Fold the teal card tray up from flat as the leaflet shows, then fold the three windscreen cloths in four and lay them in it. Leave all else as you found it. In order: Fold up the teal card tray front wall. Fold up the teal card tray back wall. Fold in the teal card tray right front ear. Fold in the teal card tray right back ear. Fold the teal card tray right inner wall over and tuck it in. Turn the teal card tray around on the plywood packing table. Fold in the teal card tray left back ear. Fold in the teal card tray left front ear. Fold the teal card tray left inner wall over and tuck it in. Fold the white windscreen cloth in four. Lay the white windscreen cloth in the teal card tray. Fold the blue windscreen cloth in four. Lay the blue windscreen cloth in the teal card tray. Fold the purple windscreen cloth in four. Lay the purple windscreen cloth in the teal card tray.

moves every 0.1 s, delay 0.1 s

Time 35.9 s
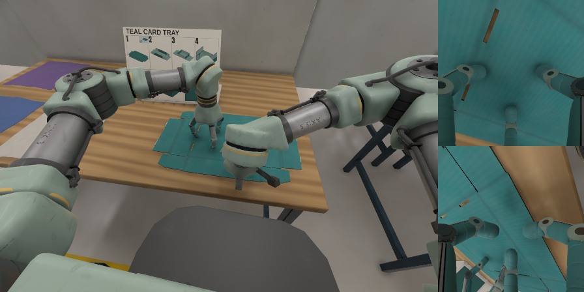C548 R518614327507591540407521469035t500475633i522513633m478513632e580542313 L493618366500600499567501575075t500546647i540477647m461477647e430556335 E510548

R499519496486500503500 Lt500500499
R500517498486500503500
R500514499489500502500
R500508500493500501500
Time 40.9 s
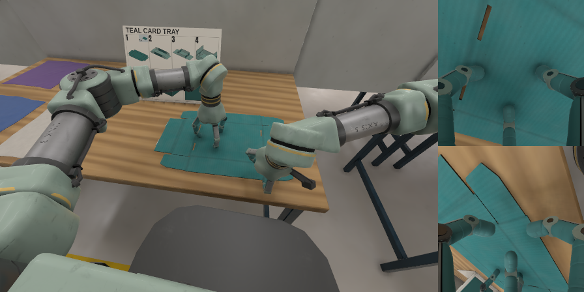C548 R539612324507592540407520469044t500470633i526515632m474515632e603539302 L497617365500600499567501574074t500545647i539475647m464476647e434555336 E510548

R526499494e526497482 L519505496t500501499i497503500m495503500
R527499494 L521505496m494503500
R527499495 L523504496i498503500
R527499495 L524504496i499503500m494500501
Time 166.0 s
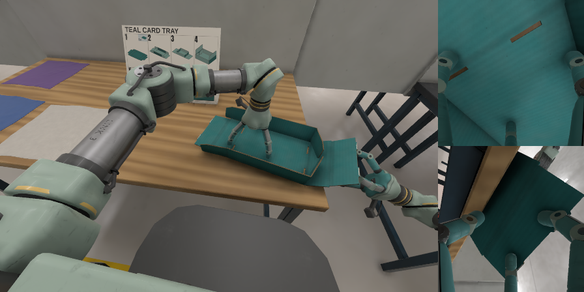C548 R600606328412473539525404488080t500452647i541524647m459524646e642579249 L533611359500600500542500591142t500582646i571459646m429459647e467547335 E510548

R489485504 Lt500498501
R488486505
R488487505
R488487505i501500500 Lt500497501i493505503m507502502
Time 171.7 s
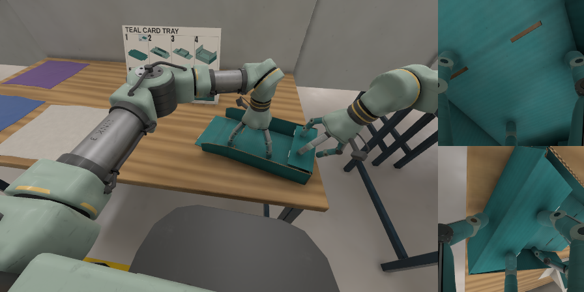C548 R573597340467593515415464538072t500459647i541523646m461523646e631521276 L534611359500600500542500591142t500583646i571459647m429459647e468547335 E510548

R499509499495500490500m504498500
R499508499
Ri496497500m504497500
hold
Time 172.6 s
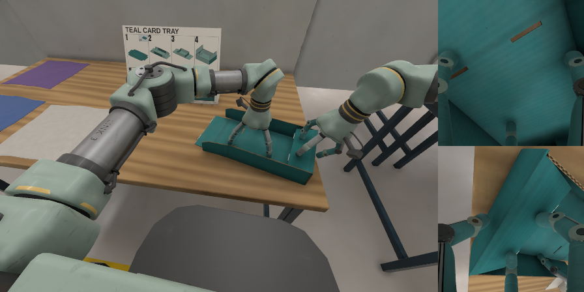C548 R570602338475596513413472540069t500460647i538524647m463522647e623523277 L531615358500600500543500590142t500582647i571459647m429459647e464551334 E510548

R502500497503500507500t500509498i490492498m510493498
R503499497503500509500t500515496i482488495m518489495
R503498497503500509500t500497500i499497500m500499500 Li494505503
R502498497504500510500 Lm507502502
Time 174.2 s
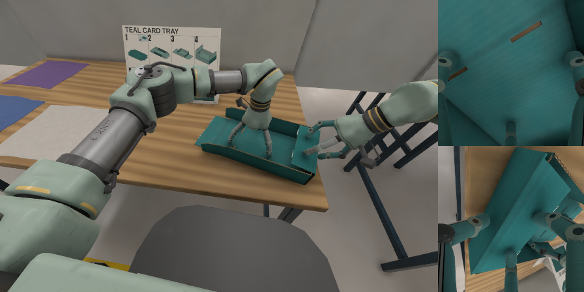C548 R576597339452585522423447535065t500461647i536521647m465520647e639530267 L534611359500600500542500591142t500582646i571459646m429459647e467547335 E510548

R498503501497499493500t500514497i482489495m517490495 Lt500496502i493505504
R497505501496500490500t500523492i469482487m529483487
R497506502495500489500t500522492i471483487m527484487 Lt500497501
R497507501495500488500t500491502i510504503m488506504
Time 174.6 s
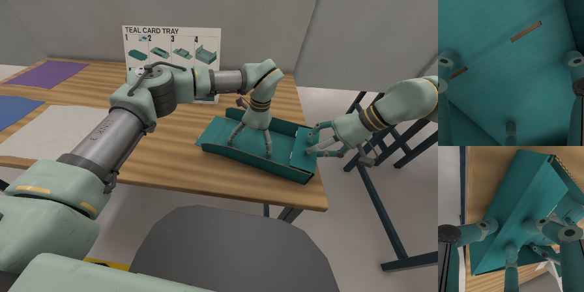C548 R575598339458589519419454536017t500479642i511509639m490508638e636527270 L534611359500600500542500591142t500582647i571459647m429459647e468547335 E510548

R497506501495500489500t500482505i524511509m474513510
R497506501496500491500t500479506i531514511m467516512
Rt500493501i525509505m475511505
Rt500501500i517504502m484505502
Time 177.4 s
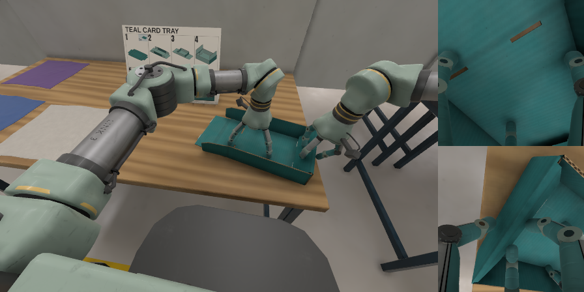C548 R572605337485599507410483541047t500468647i526517647m474517647e620523280 L531615358500600500543500590142t500582647i571459646m429459647e464551334 E510548

Rt500505499i500496500m501496500
R500501499499501498500t500506500i495495500m505496500
R500501499498501496500i495495499m506496499
R501502499497500494500t500504500i494495499m507495499
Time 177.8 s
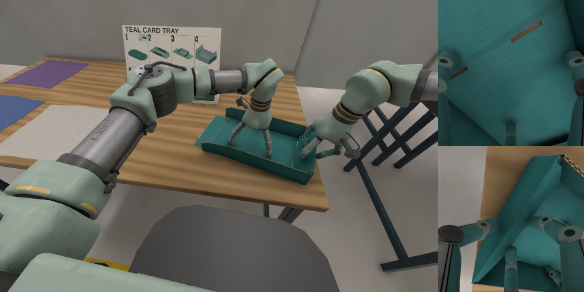C548 R572605337486599507410484541044t500473647i526517648m473517648e620523281 L531615358500600500543500590142t500582647i571459646m429459647e464551334 E510548

R501502499497500493500t500503499i494495498m506496498 Lm507502502
R501502499496500492500t500508497i487491495m513491495
R501502499496500492500t500515494i479486490m520486490e488498512
R502502499496500492500t500517493i476484487m523484487
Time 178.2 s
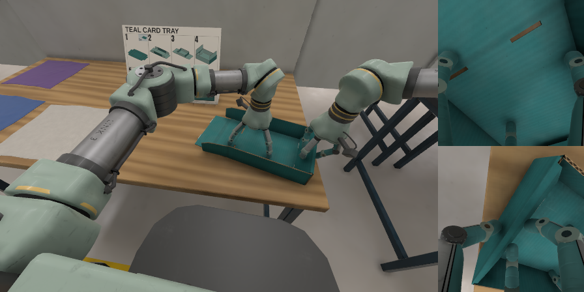C548 R572606337493600503410492542026t500480645i517513645m483512645e616521284 L531615358500600500543500590142t500582647i571459646m429459646e465551334 E510548

R502502499497500492500t500509497i489491494m511491494e491504511
R501501499t500506498i498495499m502495499
Rt500503500i504496502m496497502
Rt500501500i506498503m494498503
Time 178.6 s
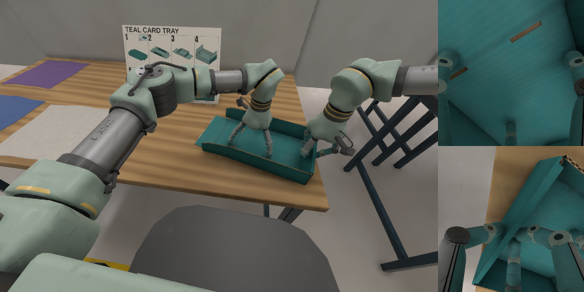C548 R572606337499600501409499542015t500481645i508511642m491511642e615521286 L531615358500600500543500590142t500582647i571459646m429459646e465551334 E510548

Rt500499500i508498503m493498503 Li494505503
R501502499499500499500i509499503m492499503
R501501499t500501500i506498502m495498502 Lm507503503
Rt500498501i506498502m494499502
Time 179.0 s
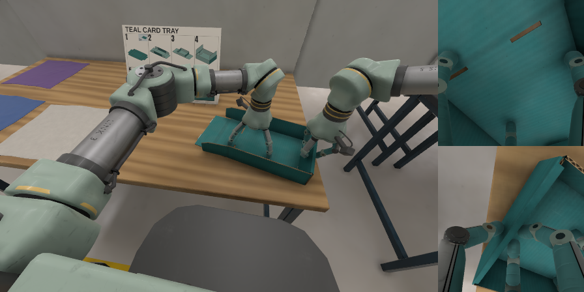C548 R572606337500600501409499542022t500481645i514513644m486512645e614521286 L531615358500600500543500590142t500582647i571459647m429459646e465551334 E510548

Rt500501500i502496501m498497501
R501501499499500499500t500507497i495492497m505492497
R501502499t500514494i486488492m514488492
R501503499499500498500t500517492i481485487m520485487
hold
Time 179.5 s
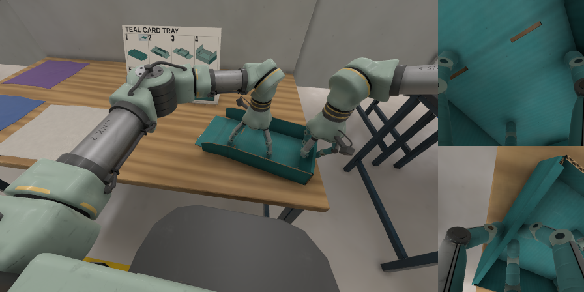C548 R572606337500600500409500542015t500483645i508512643m491512643e614521286 L531615358500600500543500590142t500582647i571459647m429459646e465551334 E510548

R501503499499501497500t500517492i487485490 Lm507502503
R502503498m512486491
R502504498
R502505498498500498500
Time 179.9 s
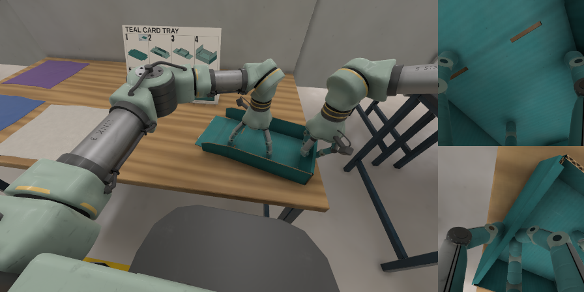C548 R572606337502600500409502542013t500483645i506511642m494512642e613521287 L531615358500600500543500590142t500582647i571459647m429459647e465551334 E510548

R502505498498500498500
R502506498498500497500 Lm507502503
R503507498
hold
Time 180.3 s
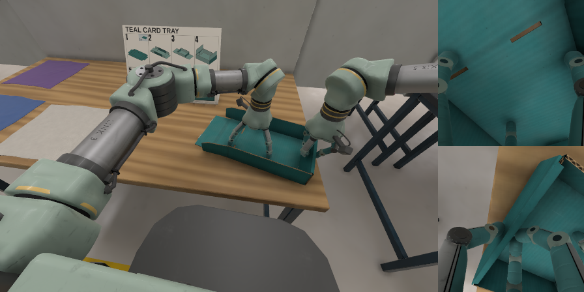C548 R573606337503600500409503542013t500483645i506512642m494512642e613521288 L531615358500600500543500590142t500582647i571459647m429459647e465551334 E510548

R503507498498500498500
hold
hold
R503507498
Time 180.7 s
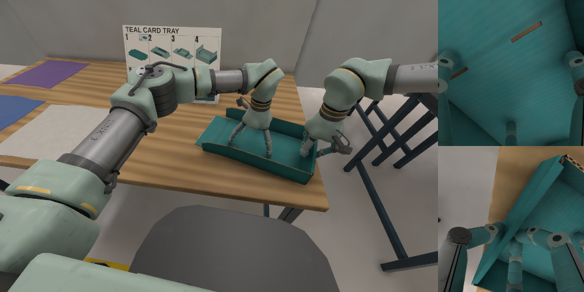C548 R573606337504600499409504542013t500483645i506512642m494512642e612521288 L531615358500600500543500590142t500582647i571459647m429459647e465551334 E510548

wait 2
R503506498 Lm507502502
R503504498 Lt500496501
R503503498
R503502498
R502500498 Lt500496502
R502499498
R502498498 Lt500495502
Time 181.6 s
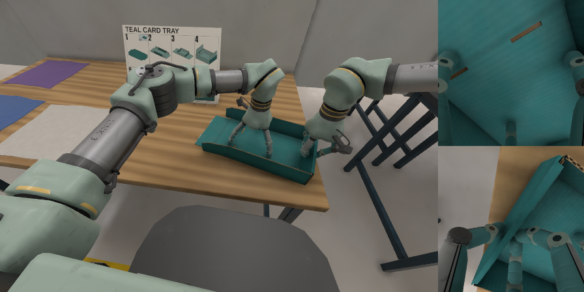C548 R573606337504600498409504542013t500483645i506512642m494512642e612520288 L531615358500600500543500590142t500582647i571459647m429459646e465551334 E510548

R502497498
hold
Li495505503
R501497499 Lm508502503
Rt500518491i488484491m512484490
Li495505502
Lm507503503
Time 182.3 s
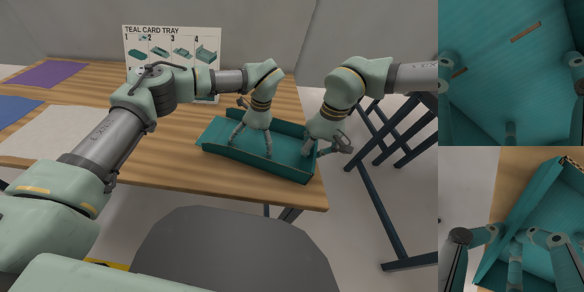C548 R573606336504600498409504542012t500483646i505511642m494511643e612520287 L531615358500600500543500590142t500582647i571459646m429458647e465551334 E510548

Ri488486491m512486490
R500498500t500508495i497491496m504491496
R499498500t500490499i514502502m486501502
R498499501500501500500t500479501i528509504m473509504
R497499501t500476501i531511504m470511504 Li495506503
R496500501501500501500t500483501i527511502m473511502
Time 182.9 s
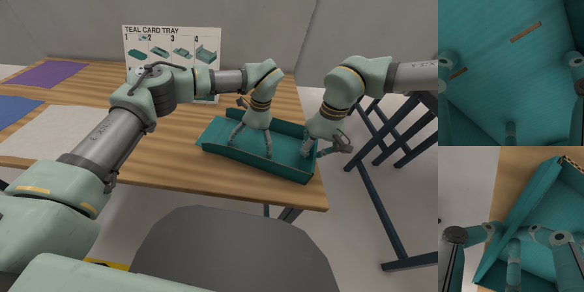C548 R572605337504600498409505542039t500470646i520516645m480516645e612520288 L531615358500600500543500590142t500582647i571459646m429458647e464551334 E510548

R496500502t500493500i520506500m480506500 Lm507504503
R495500502t500499500i513503500m486503499 Lt500495502
R495500502500500501500
R495500502i503499500m501498500
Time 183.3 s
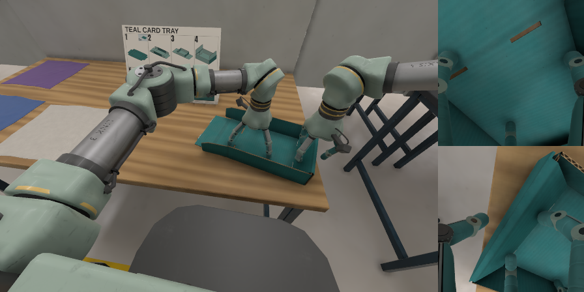C548 R575602339503600499409503541079t500459647i544525646m456524646e615517291 L534611359500600500542500591142t500582647i571459647m429459647e468547335 E510548

R495500502501500501500i499498501m508497501
R495500502501500501500i497497501m510497501
R495500501i493497501m510497501 Li494506503
R495500501i492497500m507497500
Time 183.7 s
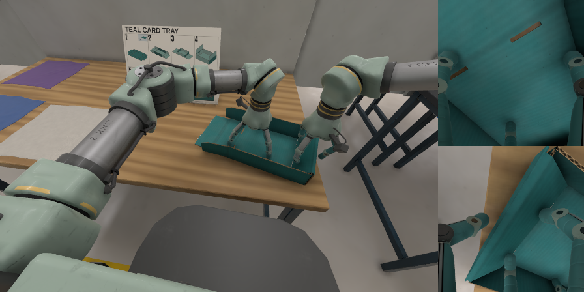C548 R573602340502600500409502541074t500459647i544523647m461522647e615517291 L534611359500600500542500591142t500582647i571459647m429459647e468547335 E510548

R495500502500500501500i491497500m505497500
R495500502501500501500i493498500
R495499502i495498500 Lt500496502
hold
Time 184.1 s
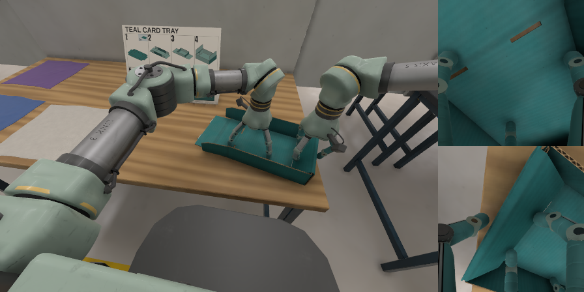C548 R569606338501600500409501542064t500459647i535520647m467520647e611521289 L531615358500600500543500590142t500582647i571459647m429459647e464551334 E510548

R498499501500500501500i498499499m499500500
Rm498501500 Lm506504502
R499500500 Lt500496501
Ri501500500m498501500
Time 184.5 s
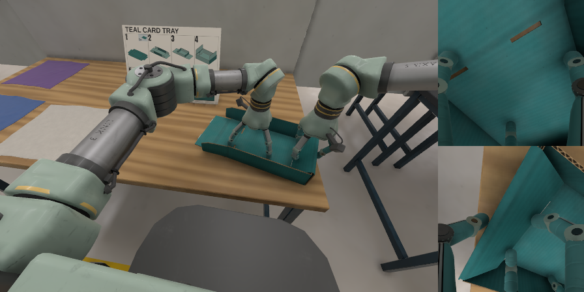C548 R568606339500600500409500542063t500459647i533520646m466520647e611521289 L531615358500600500543500590142t500582647i571459647m429459647e464551334 E510548

Rm498501500 Lt500497501
Rm499500500
Ri502500501
hold
R499500499i503500501 Lt500497501
hold
hold
Ri503500500 Lm506504503
Li494505502
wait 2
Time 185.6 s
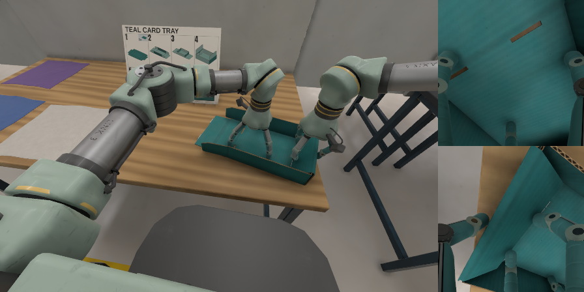C548 R568606338500600500409500542067t500459647i536521647m465520647e611522289 L530615358500600500543500590142t500582647i571459646m429459646e464551334 E510548

R500501500t500505500i496497500m504497500 Li494505503
R501503499 Lm507504503
R502505499t500501500m505497500
R502507499t500499500i495497500 Lt500498501
R502507499t500509498i489494497m511494497
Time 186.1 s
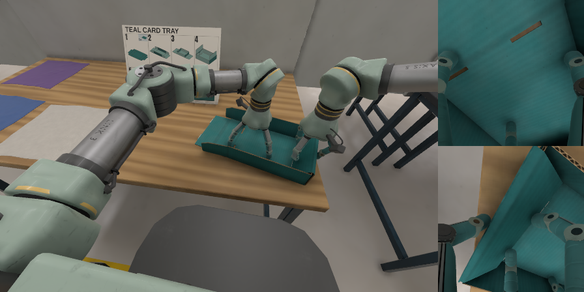C548 R568607338500600500409500542060t500461647i534519647m468519647e611522289 L531615358500600500543500590142t500582647i571459646m429459647e464551334 E510548

R502507499t500520494i478487491m522487491
R502506499t500527490i470483485m530482485
R501506499t500518494i482489492m518489492
Rt500512497i496497500m504496499 Lm507503503
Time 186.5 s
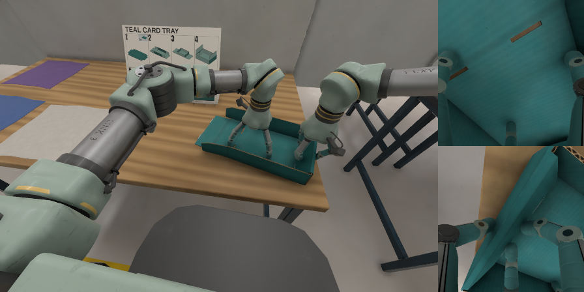C548 R570609338500600500409500542018t500473644i510507638m490507638e612523289 L531615358500600500543500590142t500582647i571459646m429459647e464551334 E510548

Rt500506500i508503506m493502505
Rt500503501i511504507m489504507 Lm506503503
Rt500501501i511505506m488504506 Li493504504
Rt500501500i509504503m490503504
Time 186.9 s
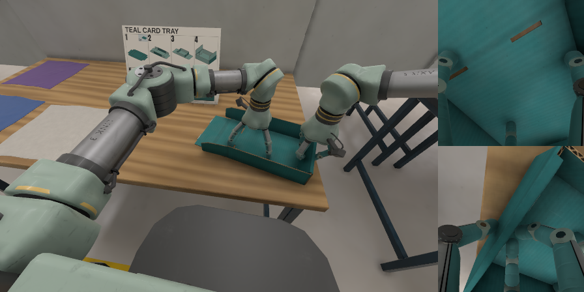C548 R573606340500600500409500541026t500472645i515510643m486510642e616520292 L534611359500600500542500591142t500583647i571459646m429459647e468547335 E510548

Rt500501500i507503502m493502502 Lt500498500
Rt500499500i506502501m494502501
Rt500501500i503500501m497500501
R499501500t500506498i496497498m504496498 Li494504502
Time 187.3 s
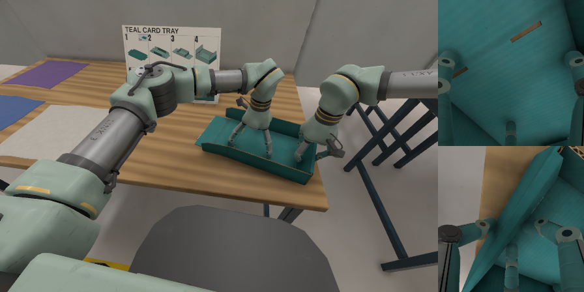C548 R573606340500600500409500541039t500470646i523514645m478514645e616520291 L534611359500600500542500591142t500582646i571459647m429459647e468547335 E510548

R500502499t500513495i487492494m513491494 Lt500498501m506503502
R501503499t500521491i478487488m522486488
R501504499
R500504499t500518493i490492495m511492494
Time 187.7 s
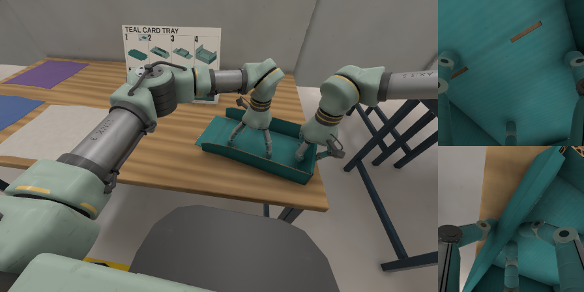C548 R574607339500600500409500541019t500474645i510509639m491509640e617520291 L534611359500600500542500591142t500582646i571459647m429459647e468547335 E510548

R500504499t500513496i500496501m500496500
R501506499t500509498i505499504m496498503 Lt500497501
R501507499t500506499i509500505m492500504
Rt500504500i511501505m490501505
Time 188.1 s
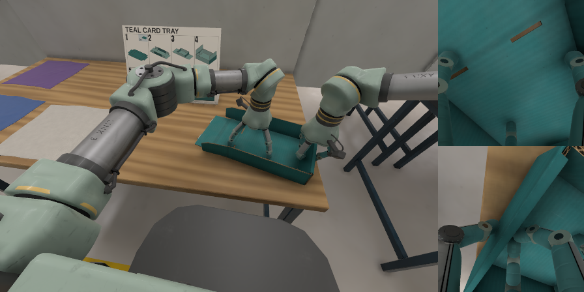C548 R574607339500600501409500541017t500475645i508510640m492510640e617521291 L534611359500600500542500591142t500583646i571459647m429459647e468547335 E510548

Rt500502500i511501504m490501504 Lt500497502i494504502
Rt500501500i509500503m491500503 Lt500496502
Ri507500502
R500501499t500499500i506500502m494499502
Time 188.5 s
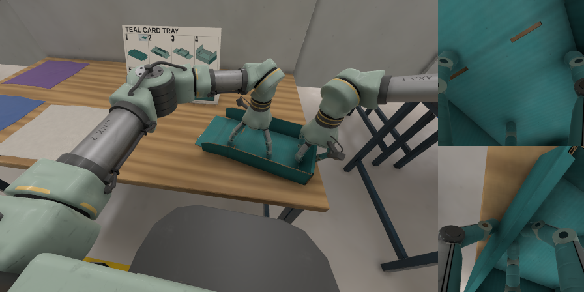C548 R571612337500600500409500542030t500474646i517513645m483513644e613525289 L531615358500600500543500590142t500582647i571459646m429459647e464551334 E510548

Rm495499501
Rt500502499i501498500m498498500
R501500499t500509497i491493496m508492496
R502500498t500518493i480486489m519486489
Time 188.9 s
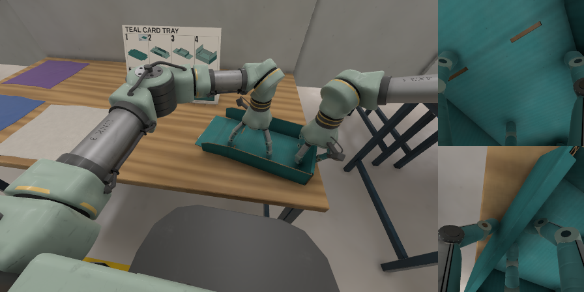C548 R571612337500600500409500542034t500475646i520514646m480514645e613525289 L531615358500600500543500590142t500582647i571459646m429459647e464551334 E510548

R504500498t500522490i474483484m525483484 Li494504503
R504500497i479484486
R505501497t500523489i485484488m516484488
R506501497i488484490m513484490 Lt500497501
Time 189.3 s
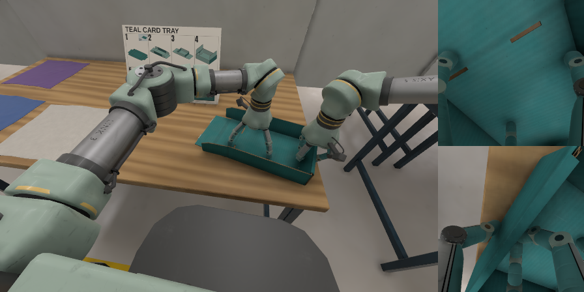C548 R571612337499600501409499542017t500478645i506512640m494512640e614525288 L531615358500600500543500590142t500582647i571459646m429459647e465551334 E510548

R506501497 Li494505503
R506501497m513484490
hold
Rt500520490i487484490m514483490 Lm507502502
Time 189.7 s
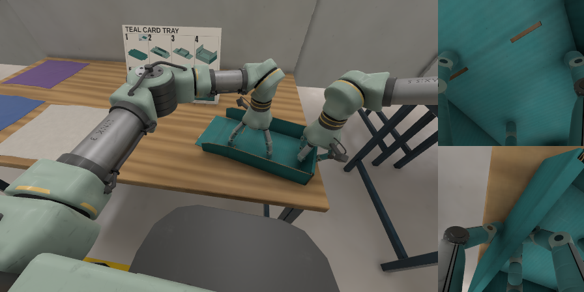C548 R572612337499600501409499542014t500482644i506512640m495512640e615526287 L531615358500600500543500590142t500582647i571459647m429459646e465551334 E510548

hold
hold
Rt500520490i486483489m514483489 Lm507502503
hold
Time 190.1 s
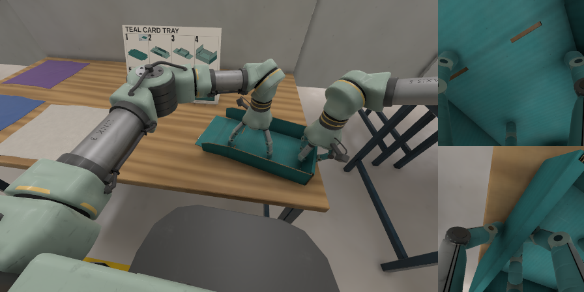C548 R573612337499600501409498542014t500482645i506512641m495512641e616526287 L531615358500600500543500590142t500582647i571459647m429459646e465551334 E510548

Rt500523487i483481485m517481485
R504501498500500500500t500524486i481480484m519480483 Lm508502503
R505501497500500501500t500525485i480480482m520480482
R505501497501500502500 Li495505503
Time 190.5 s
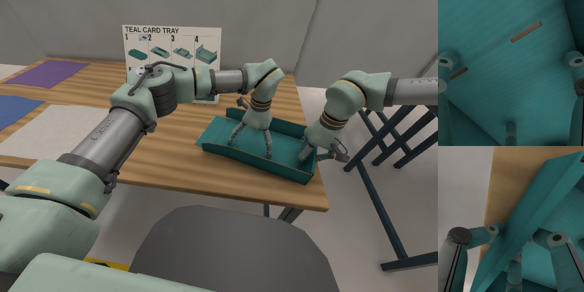C548 R573612336498600501409498542008t500485645i506509641m495509641e616526286 L531615358500600500543500590142t500582647i571459647m429459646e465551334 E510548

R504500497501500503500
R503499498502500503500t500521487i479485483m521484483
R504498498502500504500 Lm507503503
R504498498502500504500i479484482m521484482
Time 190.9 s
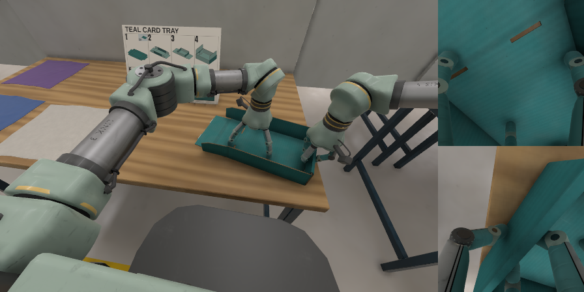C548 R574613336495600503409494541004t500488643i506508641m495507641e618527284 L531615358500600500543500590142t500582647i571459647m429459647e465551334 E510548

R505498497501501504500i478483481
R505498497501501504500t500520488m522483481
R505498497501501504500
hold
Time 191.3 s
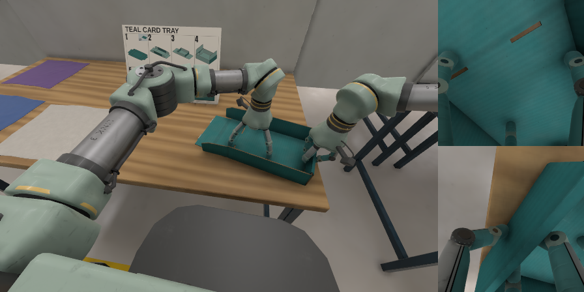C548 R574613336491599505410489542005t500489643i506509642m495508642e621528282 L531615358500600500543500590142t500582647i571459647m429459647e465551334 E510548

Ri477481479m523482479
hold
hold
R503499498500500498500 Lm507503503
R503500499499500496500
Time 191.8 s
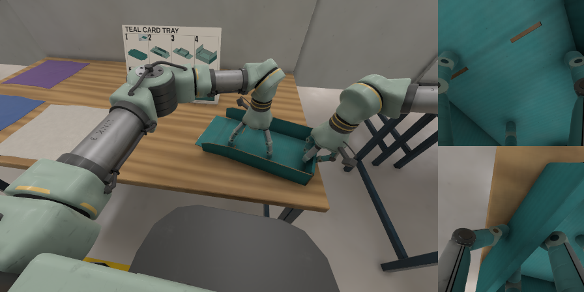C548 R574613335489599505410488542005t500489644i506509642m495509642e622529281 L531615358500600500543500590142t500582647i571459647m429459647e465551334 E510548

R503501499498500495500
R503502499497501494500 Li495505502
R503503499497501494500
R502504499497501494500t500519489m523481478
